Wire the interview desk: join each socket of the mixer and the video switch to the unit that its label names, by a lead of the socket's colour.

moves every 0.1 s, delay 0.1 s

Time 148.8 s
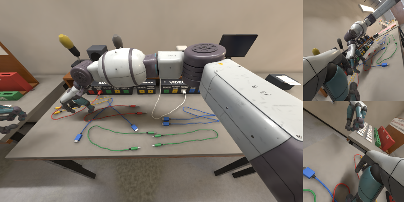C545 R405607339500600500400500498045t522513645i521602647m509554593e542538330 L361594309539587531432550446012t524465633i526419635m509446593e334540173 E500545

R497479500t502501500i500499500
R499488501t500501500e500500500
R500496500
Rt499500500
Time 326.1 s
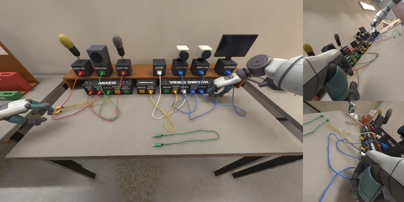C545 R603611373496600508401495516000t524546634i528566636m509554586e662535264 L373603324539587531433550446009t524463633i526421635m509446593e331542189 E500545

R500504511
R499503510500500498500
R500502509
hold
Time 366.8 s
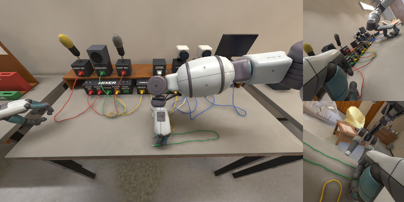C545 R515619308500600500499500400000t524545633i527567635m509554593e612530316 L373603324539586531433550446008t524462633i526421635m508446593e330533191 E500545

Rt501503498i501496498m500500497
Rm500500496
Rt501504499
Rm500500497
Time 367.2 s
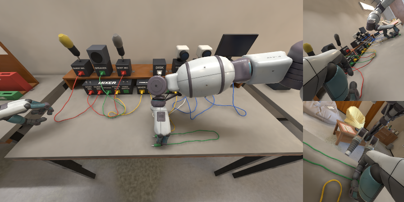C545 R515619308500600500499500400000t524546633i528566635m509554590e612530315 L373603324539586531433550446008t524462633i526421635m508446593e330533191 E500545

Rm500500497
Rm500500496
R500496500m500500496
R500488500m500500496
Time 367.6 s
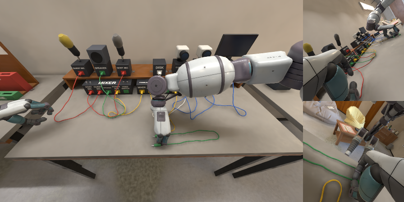C545 R514619308500600500499500400000t524546633i528567635m509554587e612530316 L373603324539586531433550446008t524462633i526421635m508446593e330533191 E500545

R500477502500502500500m500501497
R502467506500505500500e510483493
R504467515500513501500e515483489
R506475525500522501500e522487485
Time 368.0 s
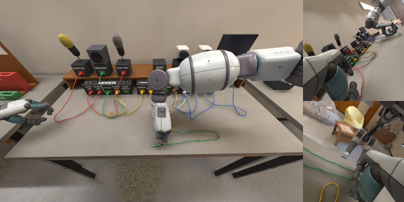C545 R515611309500600500496500400000t524546633i528567635m509555582e614526314 L373603324539586531433550446008t524462633i526421635m508446593e330533191 E500545

R508486532500530500500e525494483
R509489535500532500500e526497482
R509492535500532501500m500499501e527500481
R509494535501532501500m500499502e525498481
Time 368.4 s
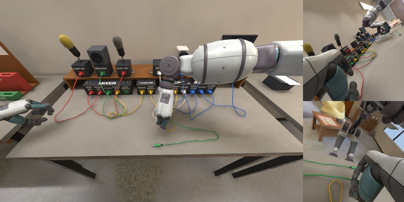C545 R517604321500600500461500408000t524546633i528567635m509555582e623523308 L373604324539586531433550446008t524462633i526421635m508446593e330533191 E500545

R509495535501533501500e522497482
R509498536501533501500m500500502e520497483
R510503535501532501500m500500502e518499484
R510505535501532501500e517499485
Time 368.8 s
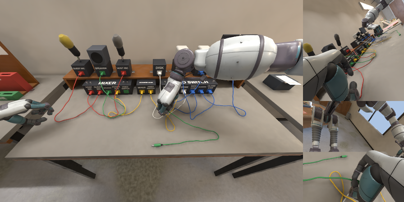C545 R521601335500600501425500434000t524546633i528567635m509554584e631522301 L373604324539586531433550446008t524462633i526421635m508446593e330533191 E500545

R509507534501532501500e515499486 L500500500
R510511534501532500500e513500488
R509512534502532500500e508495491
R510513535502532500500e507493492
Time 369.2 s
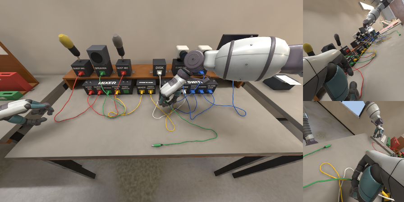C545 R525604348500600501404500473000t524546633i528567635m509554585e637521296 L373603324539586531433550446008t524462633i526421635m508446593e330533191 E500545

R508512534502528500500e501491497
R506510533502520500500e496495503
R502510530501511500500e492501508
R500507527e492504509
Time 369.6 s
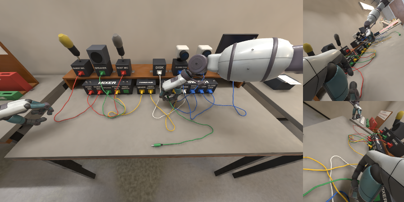C545 R528608362501600502401500511000t524546633i528567635m509554586e637519295 L373603324539587531433550446008t524462633i526421635m508446593e330533191 E500545

R499507518501501500500e492504508
hold
R500501501
hold
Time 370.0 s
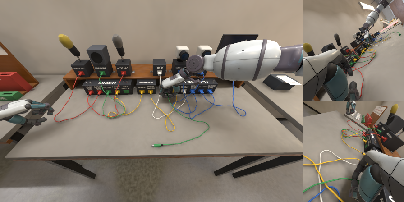C545 R528611370501600503401500515000t524546633i528567635m509554586e634520298 L373604324539587531433550446008t524462633i526421635m508446593e330533191 E500545

Rm500500498
Rm500501497
hold
R500502503m500500498
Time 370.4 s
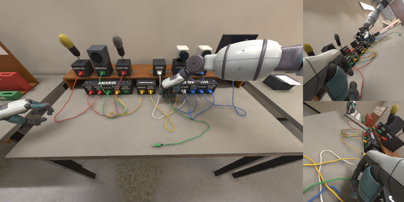C545 R528611370501600504401500514000t524546633i528567635m509555584e634520298 L373603324539587531433550446008t524462633i526421635m508446593e330533191 E500545

R501506507
R501508511
R501507512
R499502511
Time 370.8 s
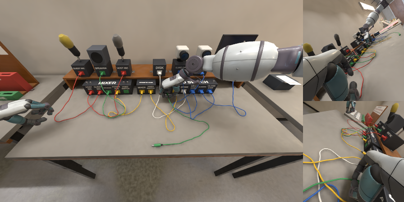C545 R529613372501600503401500514000t524546633i528567635m509555582e633522300 L373603324539587531433550446008t524462633i526421635m508446593e330533191 E500545

R498499508
R498498506
hold
hold
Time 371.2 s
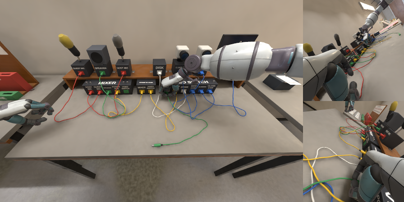C545 R528613376501600503401500514000t524546633i528567635m509555582e632523301 L373603324539587531433550446008t524462633i526421635m508446593e330533191 E500545

hold
R500500501502500500500m500500501
R500499502504499499500m500500503
R500499504505499499500m500500504
R500499507504499500500m500500504
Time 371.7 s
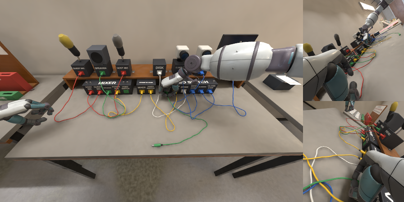C545 R528613376501600505401500514000t524546633i528566635m509555582e632523301 L373603324539587531433550446008t524462633i526421635m508446593e330533191 E500545

R501499510502500500500e496498503
R501498513m500500502
R501496512
R501497511
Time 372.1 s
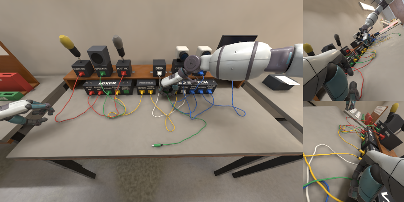C545 R528613379501600509401500513000t526546634i528567636m509555587e631523302 L373604325539586532433550446008t524462633i526421635m508446593e330533192 E500545

R500497510t499505497i500495497
R499499510
R500501510t499506497i501494497m500500499
R503501510
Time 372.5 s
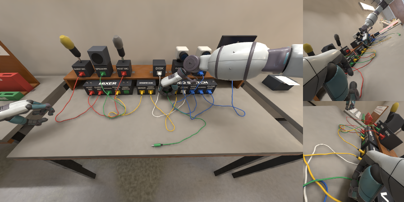C545 R528614380502600509401500513000t526545633i528566636m509555588e630524303 L373604325539586531433550446008t524462633i526421635m508446593e330533192 E500545

R505500510t499508497i501494497m500500498
R506498510
R504497510t499509496i501492496m500500498
R502498510
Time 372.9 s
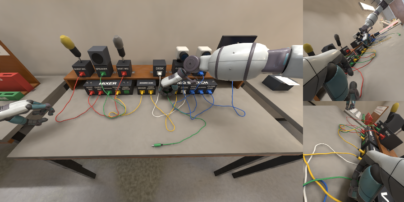C545 R528614380502600510401500513000t526546633i528566636m509555586e631525303 L373605325539586532433550446008t524462633i526421635m508446593e330533192 E500545

Rt500509496i502491495m500500498
R502498510t500510495i502490494
hold
Rt499511494i501489493m500500499
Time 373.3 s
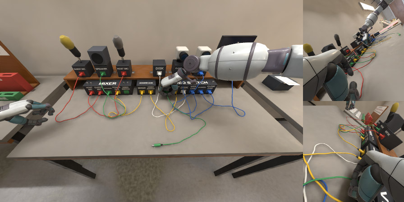C545 R528614381502600510401500513000t527547633i529566636m509555584e631525303 L373605325539586531433550446008t524462633i526421635m508446593e330533192 E500545

hold
R501499505t498512494i499488493m500500498
R500500500t497510495i496492495
R500500498t497508496i496493496m501500500
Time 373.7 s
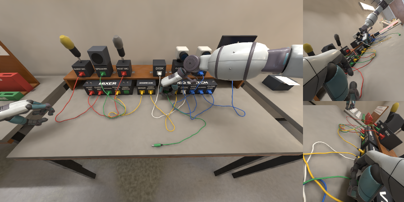C545 R528614381502599510401501512000t529547634i534565635m508555583e631524303 L373605325539586531433550446008t524462633i526421635m508446593e330533192 E500545

R500500498t497501497i496499497m500499504
Rt499493500i498509499m500500508
Rt499491501i497512499m500500508
Rt499491501i498513500m500500507
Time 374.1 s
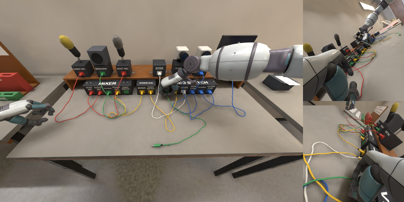C545 R528614379502600510401500513000t525546633i529567635m509554585e631524302 L373605324539587531433550446008t524462633i526421635m508446593e330533192 E500545

Ri498506500m500500503
Rt500498499i500502500m500500503
Rm500501502
R500494498t500501500
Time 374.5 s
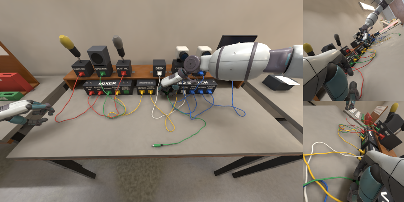C545 R528614380501600510401500513009t524537633i526579635m509554593e631524302 L373605324539587531433550446008t524462633i526421635m508446593e330533192 E500545

R500483492
R500473482e509483489
R500471470m500500499e513478484
R500473458500498500500e517478479
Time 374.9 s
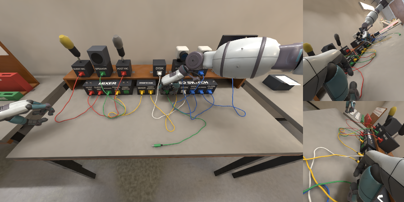C545 R528607375501600510401500513009t524538633i526579635m509555594e633521299 L373605324539586531433550446008t524462633i526421635m508446593e330533192 E500545

R500478449499496500500e520483476
R498481446499490500500t500497500i499502500e518492479
R494483447498481500500e512501487
R490486452497472500500e504509498
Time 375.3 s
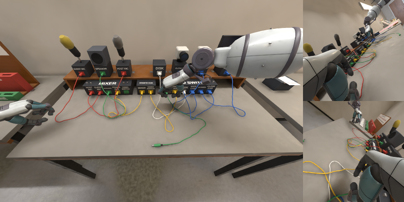C545 R527598355501599510400500504010t524537633i526580635m509555593e641514291 L373605325539586531433550446008t524462633i526421635m508446593e330533192 E500545

R488489458497468500500e496511507
R487491462497466499500e489509514
R487494464497466499500e484505518
R487498464497465499500e481507521
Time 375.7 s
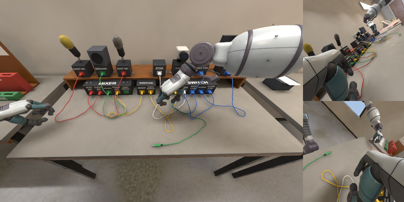C545 R523593338498600508408501462012t524535633i526581635m509555593e641516291 L373604324539587531433550446008t524462633i526421635m508446593e330533192 E500545

R487501464497466499500e480505521
R488508463497466498500e476507524
R488512463497466498500e471506526
R487514464498465498500e469506527
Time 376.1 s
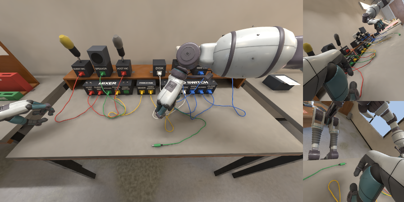C545 R518594323497600504435501424012t524535633i526581635m509555593e634519299 L373605325539586531433550446008t524462633i526421635m508446593e330534192 E500545

R487520463498465498500e467507527
R487521464498466498500e465508527
R488523463498467498500e461510527
R491525471499474498500e467512522
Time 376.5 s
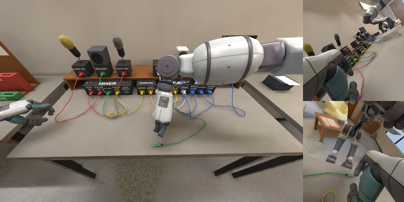C545 R513602309498600501476500403012t524535633i526581635m509555593e622521309 L373605325539587531433550446008t524462633i526421635m508446593e330533192 E500545

R494528482500484499500e477514515
R498523493500493499500e488510508
hold
hold
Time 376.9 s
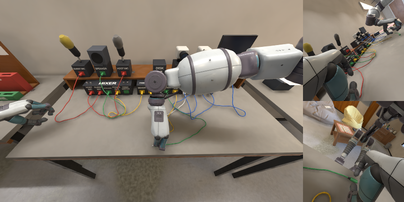C545 R511611302500600500497500400012t524535633i526581635m509555593e612526315 L373605324539586531433550446008t524462633i526421635m508446593e330533192 E500545

R500500500
hold
R500501499
R503506493
R505511487
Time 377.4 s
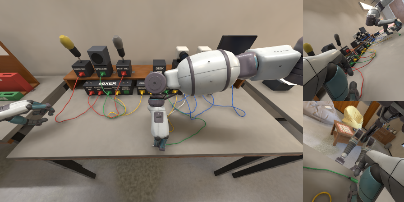C545 R511612302500600500497500400012t524535633i526581635m509555593e612526315 L373605324539586531433550446008t524462633i526421635m508446593e330533192 E500545

R505515486
R504515490
R502515494e502506500
R501514498e499505501
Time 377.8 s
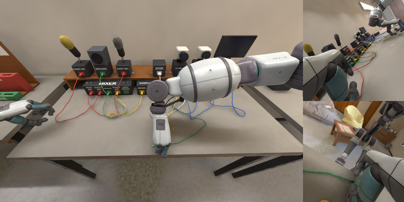C545 R513618297500600500497500400012t524535633i526581635m509555593e613530315 L373605325539586531433550446008t524462633i526421635m508446593e330533192 E500545

R500509500
hold
R500500500
Rt500504500i500497501
Rt500505500i500496501
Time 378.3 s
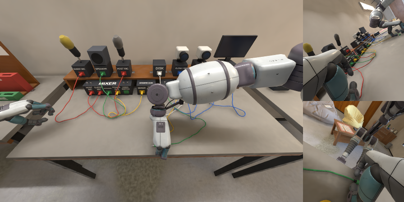C545 R513621297500600500497500400012t524535633i526581635m509555593e613531315 L373605324539586531433550446008t524462633i526421635m508446593e330533192 E500545

Ri501496500
Ri501495500
Ri501495500
Rt500502500i500495500
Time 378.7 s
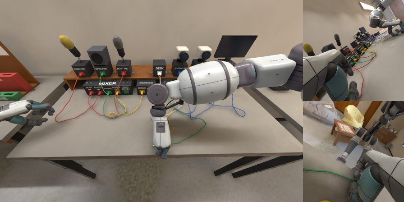C545 R513621297500600500497500400005t524540633i527577635m509555593e613531315 L373605324539586531433550446008t524462633i526421635m508446593e330533192 E500545

Rt500503500i500495500
Rt500504500i500495500
Rt500504500i501496500
Rt500504500i501496501
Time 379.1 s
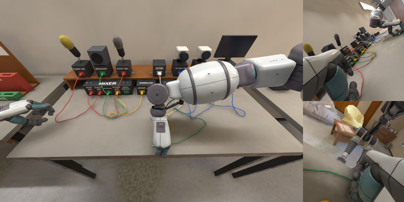C545 R513621297500600500497500400000t524543633i527570635m509555593e613531315 L373605324539587531433550446008t524462633i526421635m508446593e330533192 E500545

Rt500504500i500496501
Rt500500499i499500500
Rt500504498i500497498m500500499
Rt501508496i501493496m500499496
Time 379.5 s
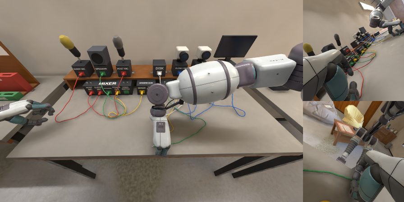C545 R513620297500600500497500400000t524545634i527567636m509555593e613531315 L373605325539586531433550446008t524462633i526421635m508446593e330533192 E500545

Rt501510496i502491496
Rt501508497i501493497m500500496
Rt501505498i501496498m500500496
Rt500503499m500500496
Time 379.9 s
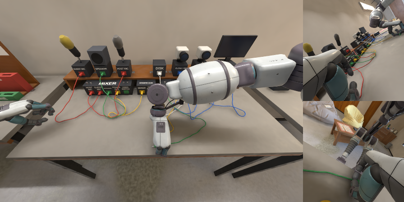C545 R513621297500600500497500400000t524547633i528566635m509554589e613531315 L373605324539586531433550446008t524462633i526421635m508446593e330533192 E500545

Ri501497498m500500496
Rm500500496
Rt501504498
R500499500m500501497
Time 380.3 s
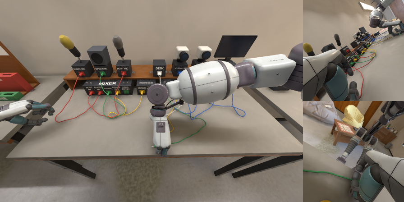C545 R513621297500600500497500400000t524546633i528566635m509554584e613531315 L373605324539587531433550446008t524462633i526421635m508446593e330533192 E500545

R498493502500502500500
R496485505500504500500
R492479511500509501500e503489497
R487477517500513501500e504487497
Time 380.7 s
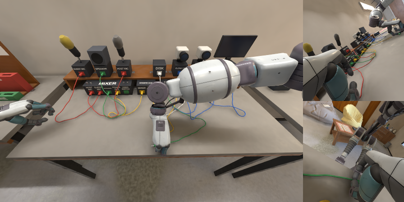C545 R513618298500600500494500400000t524546633i528566635m509555581e613530315 L373605324539587531433550446008t524462633i526421635m508446593e330533192 E500545

R484477522500516501500e502489498
R482479523500517500500e502492499
R481484524500519500500m500500501e499493500
R480487525500520501500e499495500
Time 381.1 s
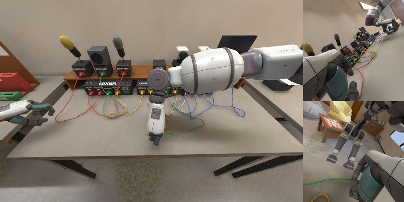C545 R508610304499600500477500403000t524546633i528566635m509555581e614526314 L373605325539587531433550446008t524462633i526421635m508446593e330533192 E500545

R480492526500520501500e497496501
R479494526501520501500e498496501
R478494526501521501500m500500501e497494501
R479495526501521501500m500499502e497494501
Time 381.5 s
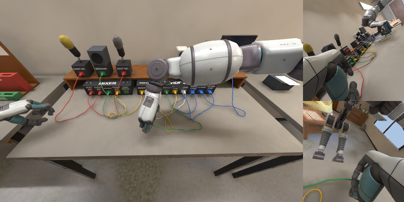C545 R498604316499600500449500414000t524546633i528566635m509555582e612523315 L373604324539586531433550446008t524462633i526421635m508446593e330533192 E500545

R479495526500521501500
R480496526500521501500m500500502
R480496526501520501500m500500502
R481496526501520500500e493490503
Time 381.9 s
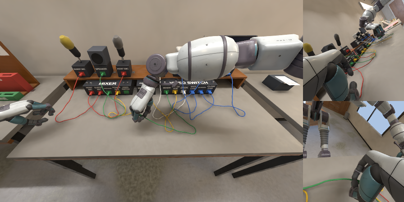C545 R490603326499600500426500433000t524546633i528566635m509554584e610522316 L373605325539587531433550446008t524462633i526421635m508446593e330533192 E500545

R481498526501520500500e491489503
R482500527501519501500e490489503
R483502526501518501500e490489503
R485503527501518501500
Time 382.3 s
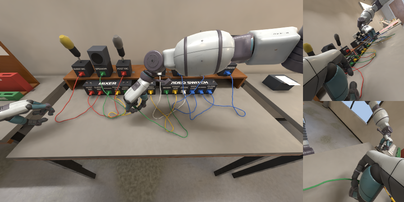C545 R482601337499600501411500455000t524546633i528566635m509554585e606517317 L373605324539587531433550446008t524462633i526421635m508446593e330533192 E500545

R486503527501518500500
R486505527501517500500
R486505527502517500500e483485504
R486506527502517500500e483482503
